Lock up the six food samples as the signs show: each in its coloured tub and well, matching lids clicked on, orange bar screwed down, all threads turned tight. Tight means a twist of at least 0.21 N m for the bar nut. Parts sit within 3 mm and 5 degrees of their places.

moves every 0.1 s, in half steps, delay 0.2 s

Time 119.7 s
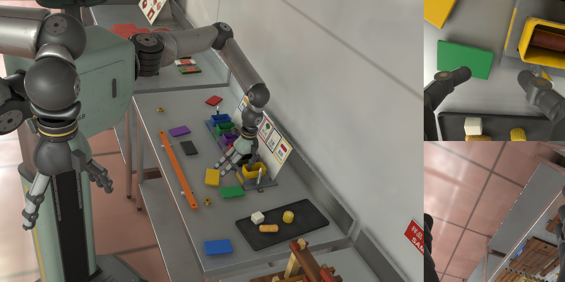C536 R448640387500600500563500578126t500425645i523574647m500574647r477574647e377573412 L556752554501600500588499548048t500534645i523398630m500468647r477398630e526649609

L533494389500492500500
L525496401500494500500
L521496419498496499500
L517496436
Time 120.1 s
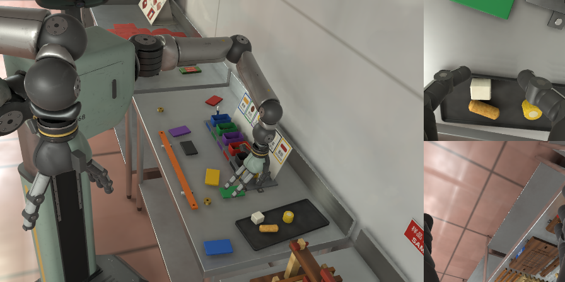C536 R448640387500600501563500578126t500425645i523574647m500574647r477574647e377573412 L564752529500600500585500553048t500534645i523398630m500468647r477399630e539650588

L507498467
L501498490
hold
hold
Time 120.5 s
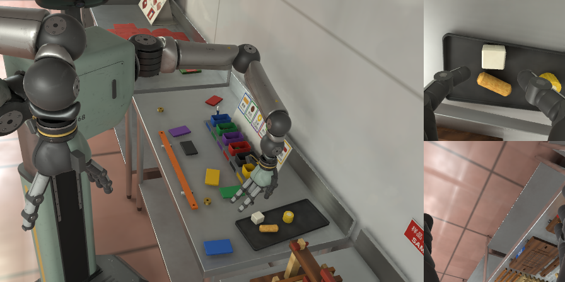C536 R448640387500600501563500578126t500425645i523574647m500574647r477574647e377573412 L567751517500600500584500555048t500534645i523398630m500468647r477399630e542651580

hold
hold
hold
L499498502
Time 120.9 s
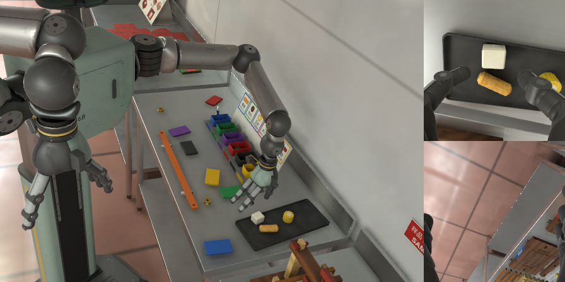C536 R448640387500600501563500578126t500425645i523574647m500574647r477574647e377573412 L567751518500600500584500554048t500534645i523398630m500468647r477399630e542651580

hold
L499498502
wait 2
L502522491500498500500
L506546484500496500500
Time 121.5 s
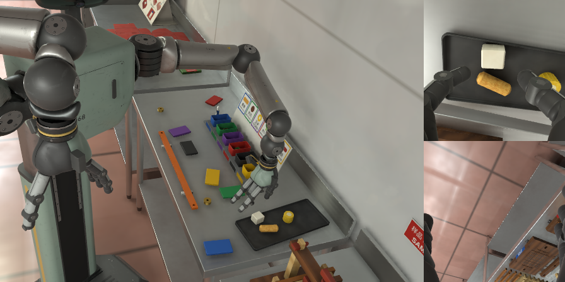C536 R448640387500600501563500578126t500425645i523574647m500574647r477574647e377573412 L567751518500600500584500555048t500534645i523398630m500468647r477399630e542651580

L507558485
L504556493500498500500
L500548497
L497534500
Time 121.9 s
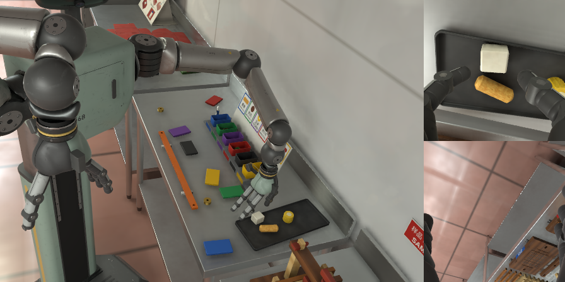C536 R448640387500600501563500578126t500425645i523574647m500574647r477574647e377573412 L569761515500600500583500556048t500534645i523398630m500468647r477399630e544656574

L497518500
hold
L497498500
hold
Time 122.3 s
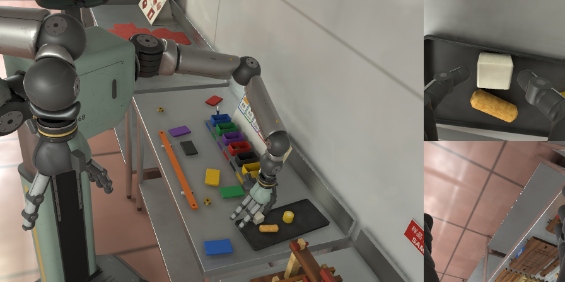C536 R448640387500600501563500578126t500425645i523574647m500574647r477574647e377573412 L569768515500600500582500557048t500534645i523398630m500468647r477399630e544659572

Lt500498500i500499499m500502500
Lt500495500m500506500
Lt500492500m500509500
Lt500489500m500511500
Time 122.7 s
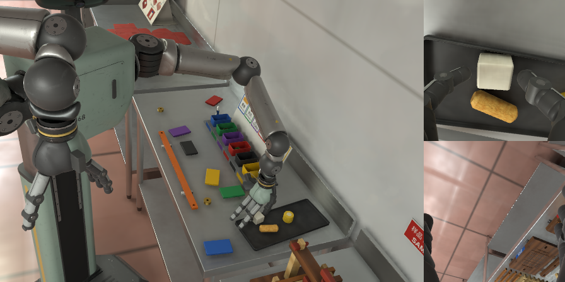C536 R448640387500600501563500578126t500425645i523574647m500574647r477574647e377573412 L569768515500600500582500557045t500532645i523399630m500470647r477399630e544659573

Lt500497500i500499499m500504499r500499499
Lt500497499i500501501m500505498r500502501
L497494503t500496499i500503502m500507498r500503503
L493474515i500503503r500503502
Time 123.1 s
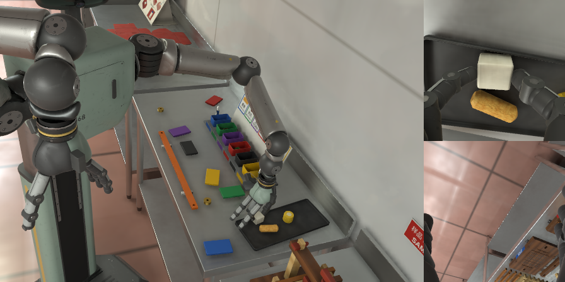C536 R448640387500600501563500578126t500425645i523574647m500574647r477574647e377573412 L569768515500600500582500557033t500527645i523399631m500476647r477400631e544659573

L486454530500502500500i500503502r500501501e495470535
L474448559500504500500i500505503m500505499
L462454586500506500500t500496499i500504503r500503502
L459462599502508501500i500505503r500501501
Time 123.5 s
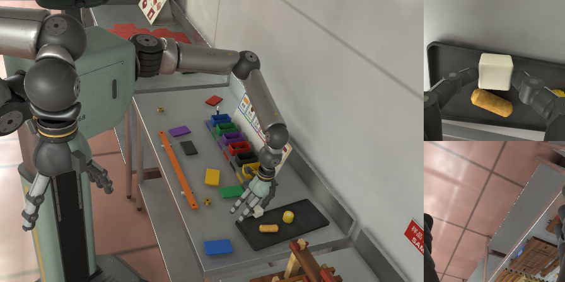C536 R448640387500600501563500578126t500425645i523574647m500574647r477574647e377573412 L566760522500600500583500555031t500526645i523404635m500477646r477403634e542653582

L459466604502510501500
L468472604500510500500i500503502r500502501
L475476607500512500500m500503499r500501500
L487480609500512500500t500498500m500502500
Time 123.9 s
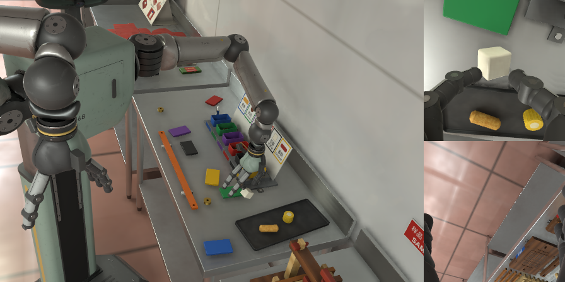C536 R448640387500600501563500578126t500425645i523574647m500574647r477574647e377573412 L557753547500600500588500548024t500523644i523409638m500481645r477406636e530649604

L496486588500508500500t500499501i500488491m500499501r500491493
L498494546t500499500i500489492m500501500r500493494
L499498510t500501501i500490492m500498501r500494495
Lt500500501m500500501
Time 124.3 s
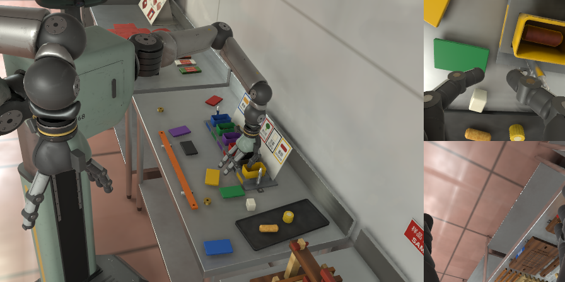C536 R448640387500600500563500578126t500425645i523574647m500574647r477574647e377573412 L556750562500600499590500544022t500522644i523401632m500482646r477400631e519647616

L498498490t500499500i500499499m500501500
L502500470500498500500t500503500m500497500
L508502444500494500500t500508500m500490500
L512504421500490500500t500511500m500487500
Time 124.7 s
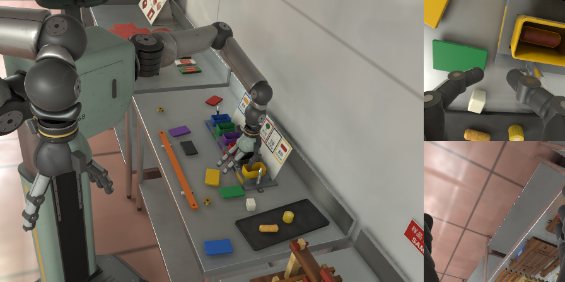C536 R448640387500600501563500578126t500425645i523574647m500574647r477574647e377573412 L557751559500600500590500544023t500522645i523398629m500482646r477398629e521647614

L515506411500486500500t500510500m500489500
L514506412501486498500t500506500
L510504422501490498500
L508502434500492500500
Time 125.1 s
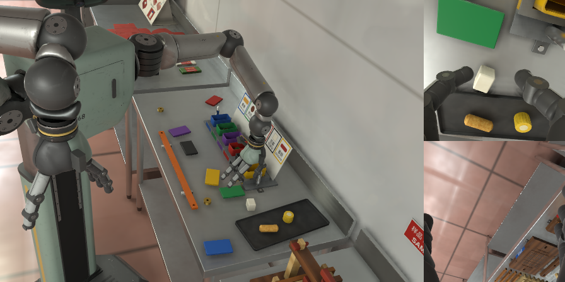C536 R448640387500600501563500578126t500425645i523574647m500574647r477574647e377573412 L561752541500600500585500552046t500532645i523398629m500469646r477398629e532650601

L506500453
L501500477
hold
hold
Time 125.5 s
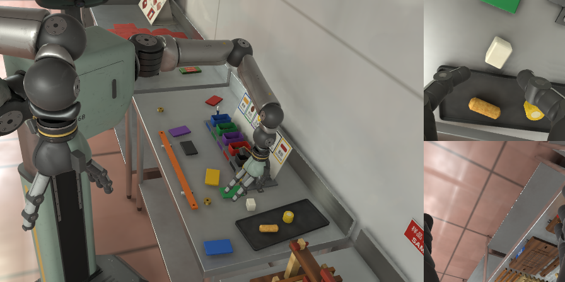C536 R448640387500600501563500578126t500425645i523574647m500574647r477574647e377573412 L562753531500600500583500555048t500533645i523398629m500468646r477398629e537652592

hold
L506524500t500502500m500499500
L511550499500498500500
L508564499e509516476
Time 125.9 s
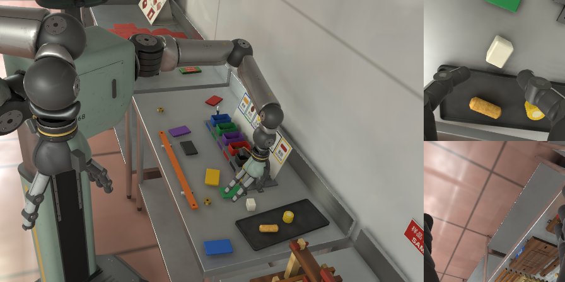C536 R448640387500600501563500578126t500425645i523574647m500574647r477574647e377573412 L563755531500600500583500555048t500533645i523398629m500468646r477398629e538652591

L503566500
L498554499
L496540502
L496520502
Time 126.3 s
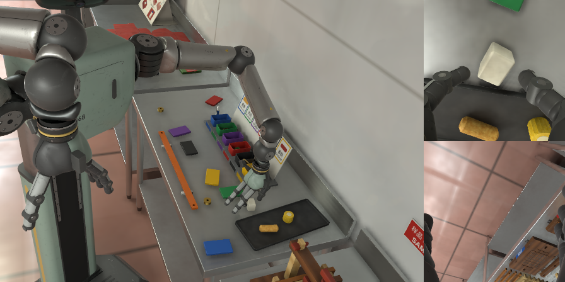C536 R448640387500600501563500578126t500425645i523574647m500574647r477574647e377573412 L564769530499600500583500556050t500535645i523398629m500467646r477398629e539657586

hold
hold
L500460500
L500424500
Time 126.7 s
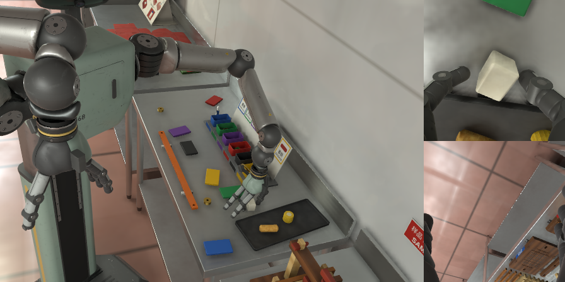C536 R448640387500600501563500578126t500425645i523574647m500574647r477574647e377573412 L564771531499600500583500556050t500535645i523398629m500467646r477398629e539658585

L497414500
L496426502
L497456500
L498486499500500500500
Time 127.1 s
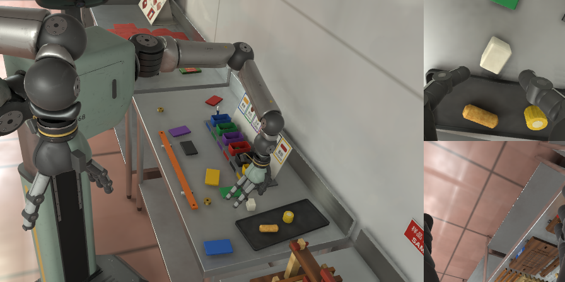C536 R448640387500600501563500578126t500425645i523574647m500574647r477574647e377573412 L564755531500600500583500556050t500535645i523398629m500467646r477398629e538652591

hold
hold
L497524500
L496550502
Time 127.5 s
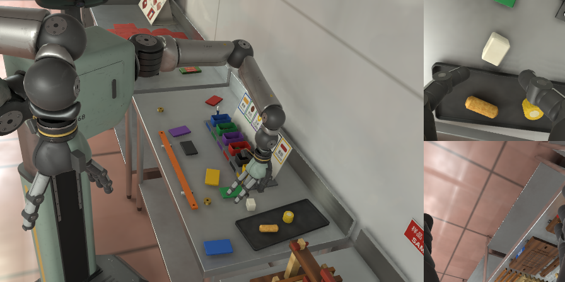C536 R448640387500600501563500578126t500425645i523574647m500574647r477574647e377573412 L565755530500600500583500556050t500535645i523398629m500467646r477398629e538652591

L496562502
L499560502
L497550500e507514480
L497536500
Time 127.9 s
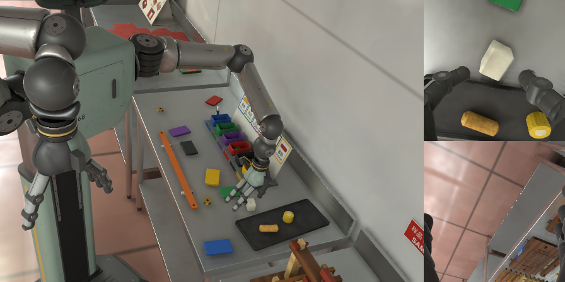C536 R448640387500600501563500578126t500425645i523574647m500574647r477574647e377573412 L564768531500600500583500556050t500535645i523398629m500467646r477398629e539657587

L498516499
hold
L499498502
hold
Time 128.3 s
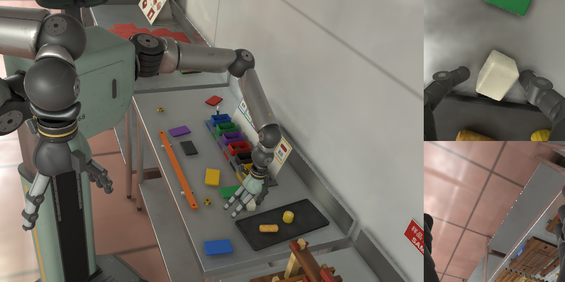C536 R448640387500600501563500578126t500425645i523574647m500574647r477574647e377573412 L564772530500600500583500556050t500535645i523398629m500467646r477398629e539658585

L497492500
L497462500
L497428500
L497416500
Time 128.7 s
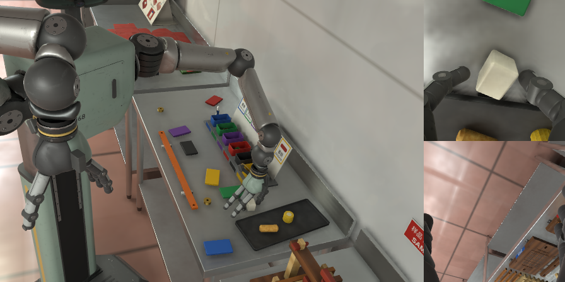C536 R448640387500600501563500578126t500425645i523574647m500574647r477574647e377573412 L564769531500600500583500556050t500535645i523398629m500467646r477398629e539657587

L497428500
L497456500
hold
L500498500
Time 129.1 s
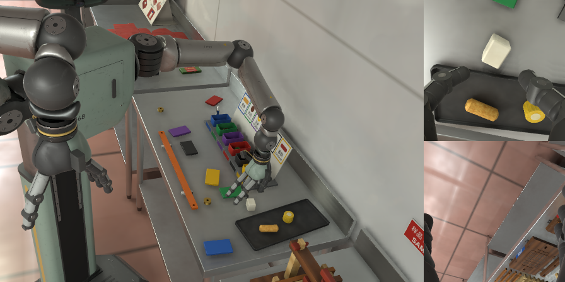C536 R448640387500600501563500578126t500425645i523574647m500574647r477574647e377573412 L564754531500600500583500556050t500535645i523398629m500467646r477398629e538652591

hold
L498502499
L498524499
L497548500500502500500
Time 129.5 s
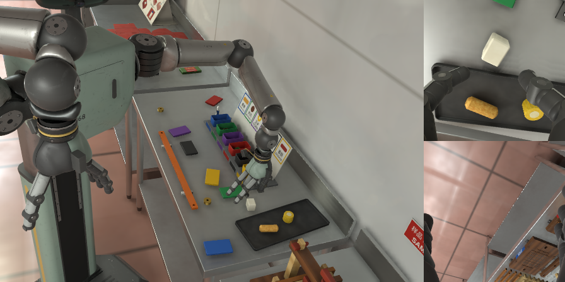C536 R448640387500600501563500578126t500425645i523574647m500574647r477574647e377573412 L564755530500600500583500556050t500535645i523398629m500467646r477398629e538652591

L497560500
L500558500
L499550502
L497536500
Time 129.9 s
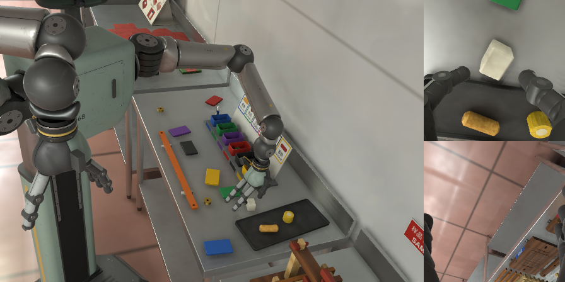C536 R448640387500600501563500578126t500425645i523574647m500574647r477574647e377573412 L565767530500600500583500555050t500535645i523398629m500467646r477398629e539656587

L497518500
hold
hold
hold
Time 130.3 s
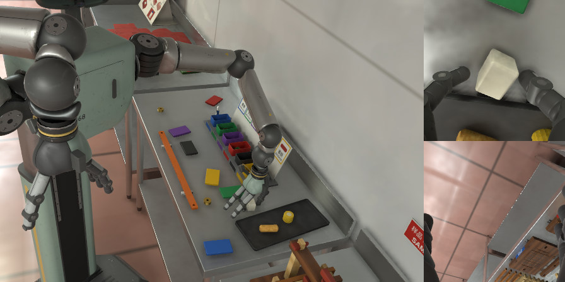C536 R448640387500600501563500578126t500425645i523574647m500574647r477574647e377573412 L565772530500600500583500555050t500535645i523398629m500467646r477398629e539659586

L497462500e502480504
L497426500
L497414500
L496428502
L497456500
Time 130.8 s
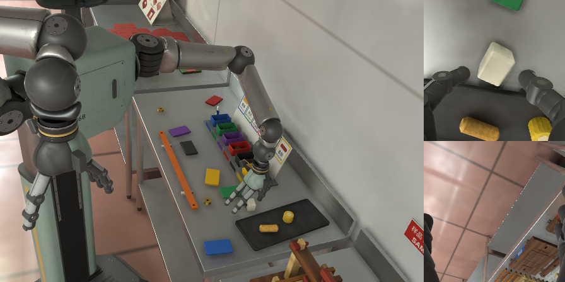C536 R448640387500600501563500578126t500425645i523574647m500574647r477574647e377573412 L565762530500600500583500555050t500535645i523398629m500467646r477398629e538653590

L498486499
hold
hold
L497524500
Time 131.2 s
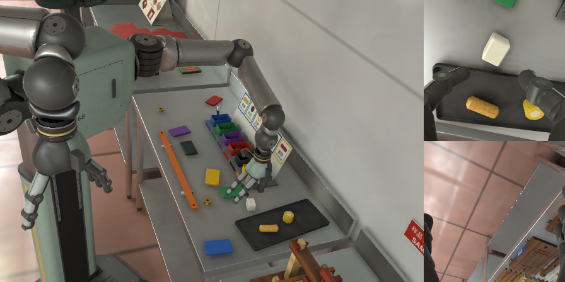C536 R448640387500600501563500578126t500425645i523574647m500574647r477574647e377573412 L564754530500600500583500555050t500535645i523398629m500467646r477398629e538652591

L497550500
L497560500
L500560500
L500548500
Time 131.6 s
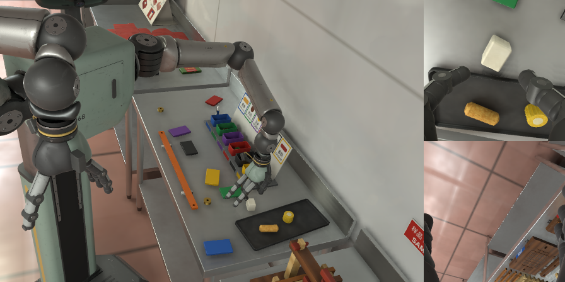C536 R448640387500600501563500578126t500425645i523574647m500574647r477574647e377573412 L564764530500600500583500555050t500535645i523398629m500467646r477398629e539655588

L497536500
L497518500
L497504500500498497500
hold
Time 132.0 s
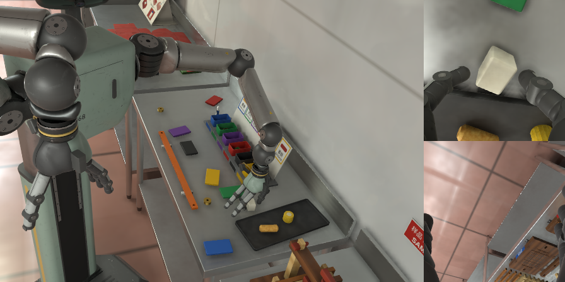C536 R448640387500600501563500578126t500425645i523574647m500574647r477574647e377573412 L565772530500600500583500555050t500535645i523398629m500467646r477398629e539659585

L496498502500500500500
L499492502
L499460502
L498428499e500466513
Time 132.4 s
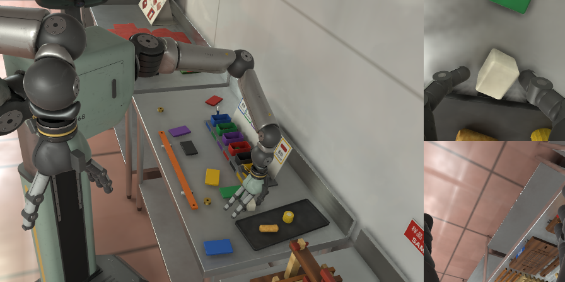C536 R448640387500600501563500578126t500425645i523574647m500574647r477574647e377573412 L565772530500600500583500556050t500535645i523398629m500467646r477398629e539658586

L498418499
L497426500
L497458500
L499486502
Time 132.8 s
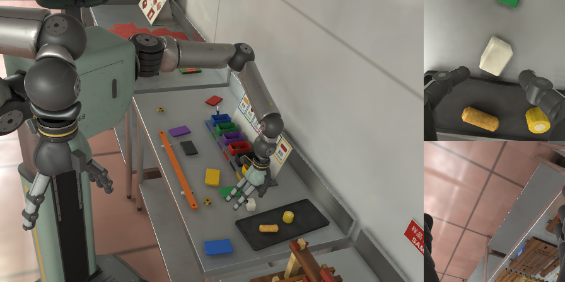C536 R448640387500600501563500578126t500425645i523574647m500574647r477574647e377573412 L565758530501600500583500556050t500535645i523398629m500467646r477398629e538652590

hold
L498498499
L497502500
L496524502
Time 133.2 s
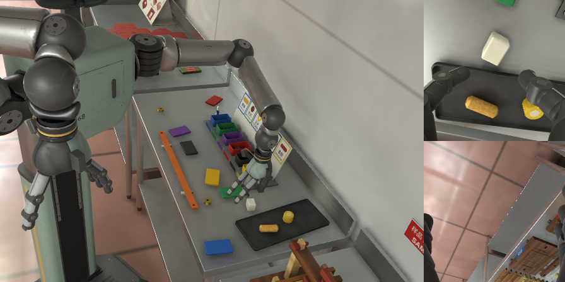C536 R448640387500600501563500578126t500425645i523574647m500574647r477574647e377573412 L565754530500600500583500556050t500535645i523398629m500467646r477398629e538651591

L495548503
L496560502
L499558502
L497550500
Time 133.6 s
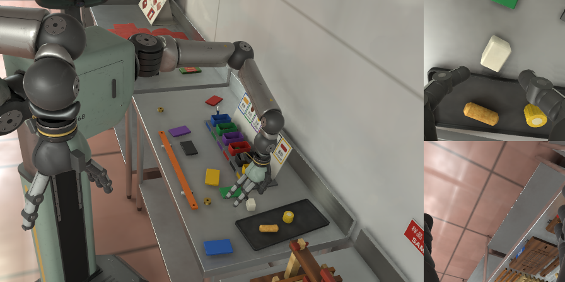C536 R448640387500600501563500578126t500425645i523574647m500574647r477574647e377573412 L564762531500600500583500556050t500535645i523398629m500467646r477398629e539655588

L497536500
L497518500
hold
hold
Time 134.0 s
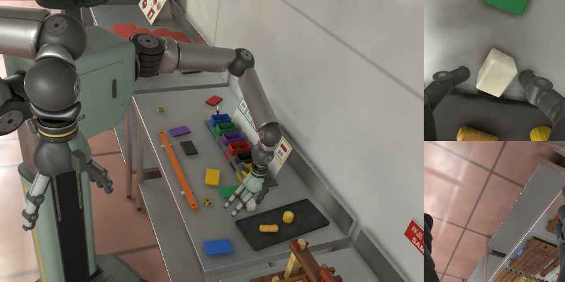C536 R448640387500600501563500578126t500425645i523574647m500574647r477574647e377573412 L564772531500600500583500556050t500535645i523398629m500467646r477398629e539658586

hold
hold
L500460500
L500424500
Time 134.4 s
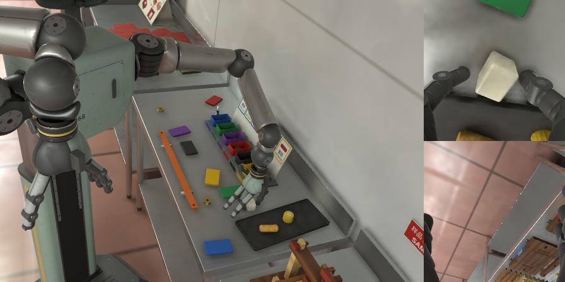C536 R448640387500600501563500578126t500425645i523574647m500574647r477574647e377573412 L564772531500600500583500556050t500535645i523398629m500467646r477398629e539658586

L497416500
L496426502
L497456500
hold
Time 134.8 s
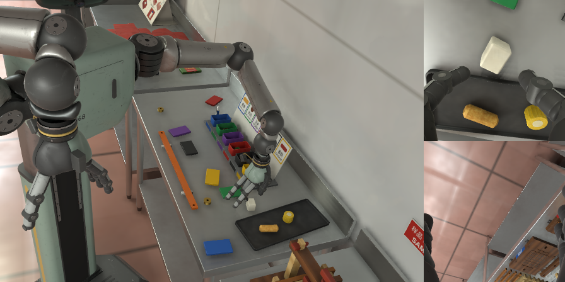C536 R448640387500600501563500578126t500425645i523574647m500574647r477574647e377573412 L564756531501600500583500556050t500535645i523398629m500467646r477398629e538653591

hold
hold
hold
hold
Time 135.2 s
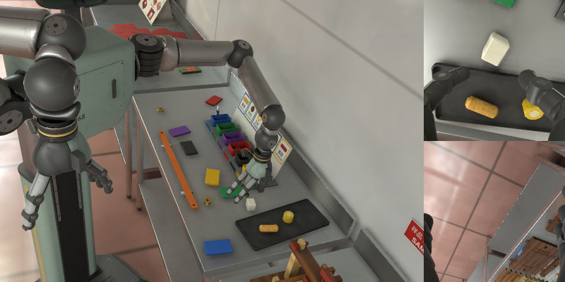C536 R448640387500600501563500578126t500425645i523574647m500574647r477574647e377573412 L564754531500600500583500556050t500535645i523398629m500467646r477398629e538652591

hold
L496498499
hold
L497498500
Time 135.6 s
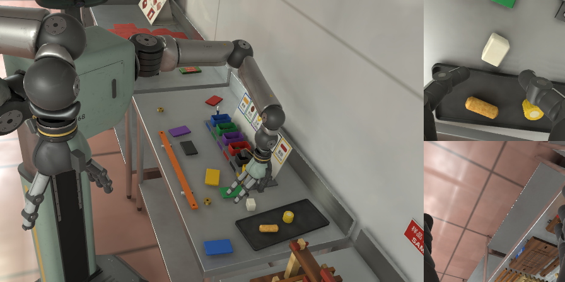C536 R448640387500600501563500578126t500425645i523574647m500574647r477574647e377573412 L564754531500600500583500556050t500535645i523398629m500467646r477398629e538652591

hold
hold
L494496500500474500500t500498500m500503500e503492497
L492494501500448500500t500496499i500504503m500505499r500504503
L490492499500440500500t500498500i500501500m500502500r500499500
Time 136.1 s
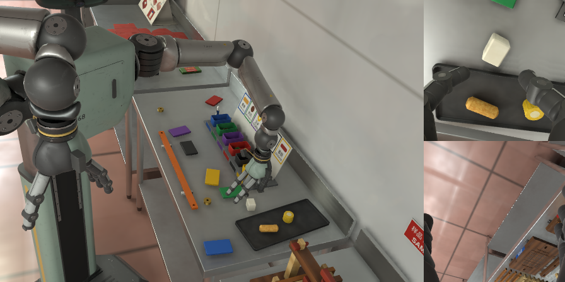C536 R448640387500600501563500578126t500425645i523574647m500574647r477574647e377573412 L564754531500600500575500566048t500534645i523398629m500468646r477398629e538651591

L492494501500440500500t500501500i500499499m500499500
L493496502500440500500t500501501
L493496502500440500500t500501500
L492496501500440500500
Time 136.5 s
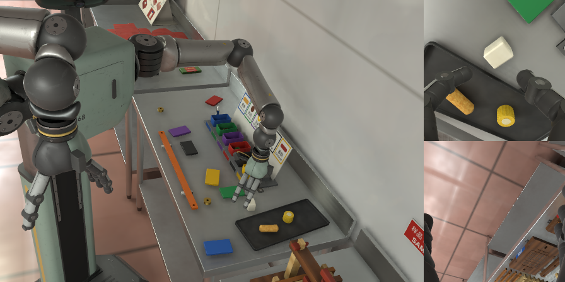C536 R448640387500600501563500578126t500425645i523574647m500574647r477574647e377573412 L562753531500600500538500593047t500534645i523398629m500469646r477397629e537652592

L492496501500438500500
L492494501500440500500
L492494501500444500500
L493496499500466500500
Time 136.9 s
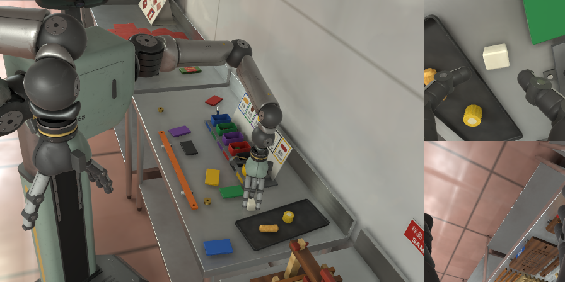C536 R448640387500600501563500578126t500425645i523574647m500574647r477574647e377573412 L561753531500600500498500600047t500534645i523397629m500469646r477397629e537652593

hold
hold
hold
L510520503
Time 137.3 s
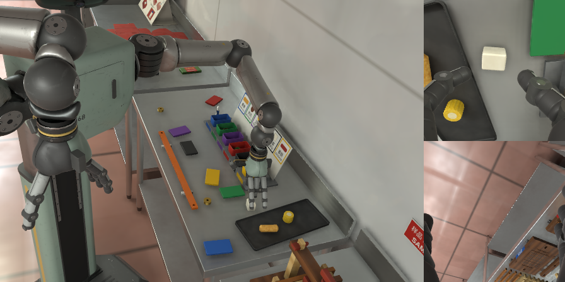C536 R448640387500600501563500578126t500425645i523574647m500574647r477574647e377573412 L560753531500600500483500599047t500534645i523397629m500469646r477397629e537653593

L519542505
L517556504e509516476
L509556502e509514476
L502546501
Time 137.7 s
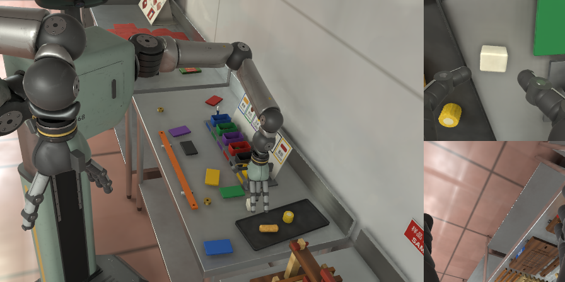C536 R448640387500600501563500578126t500425645i523574647m500574647r477574647e377573412 L564762531499600500483500599047t500534645i523397629m500469646r477397629e538655590

L497534500
L497516500
hold
L497498500
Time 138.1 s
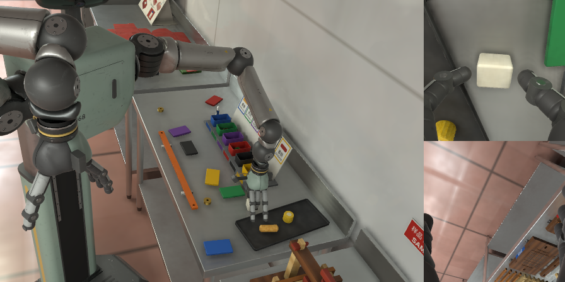C536 R448640387500600501563500578126t500425645i523574647m500574647r477574647e377573412 L564769532500600500483500599047t500534645i523397629m500469646r477397629e538658588

hold
Lt500498500m500501500
Lt500495500m500505500
Lt500492500m500508500
Lt500489500m500511500
Lt500497500i500501501m500503500r500501501
